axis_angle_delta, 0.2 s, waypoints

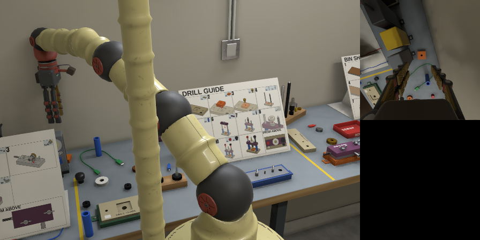R 767 306 205, -4 1 -100, 94 -35 -4, 62. Base. Camera -531 336 765, 83 -34 -44, -39 -92 -3

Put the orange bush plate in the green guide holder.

position: 0.8 0.1 -3.1; rotation: 0.17 0.71 -0.69 0.7
base: 0.0 0.0 0.0
